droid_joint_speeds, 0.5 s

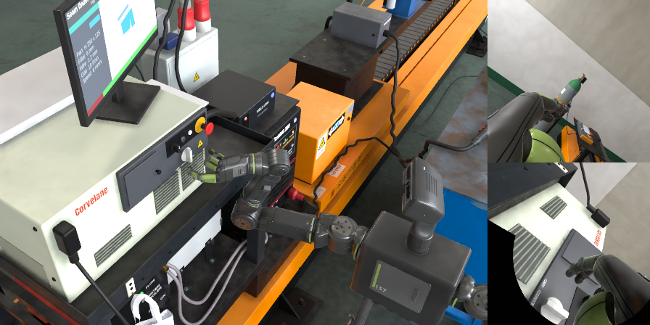R joints 79 73 4 117 22 -111 -77, 244 -611 1449, 1 -100 0, 100 1 -3, 85, tips 15 -1 125, 25 99 125, 5 99 124, -10 40 62, -21 39 56. L joints 54 57 16 113 82 -78 83, 434 326 1391, 47 -87 -15, -88 -45 -15, 96, tips 15 12 123, 21 -106 124, 4 -106 125, -13 -107 122, -28 -104 102. Torso joints 433. Camera 1120 113 2415, -63 -42 -65, -56 83 1

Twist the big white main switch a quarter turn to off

[0.24, 0.21, -0.55, 0.52, 0.10, -0.13, 0.91, 0.00, -0.001, -0.005, -0.001, -0.002, 0.002, 0.000, 0.001, 0.003, 0.001, 0.000, 0.000, 0.002, -0.001, 0.000, 0.005, -0.02, -0.01, 0.01, 0.01, 0.00, 0.00, 0.00, 0.00, 0.000, 0.000, 0.000, 0.000, 0.000, 0.000, 0.000, 0.000, 0.000, 0.000, 0.000, 0.000, 0.000, 0.000, 0.000, 0.004]
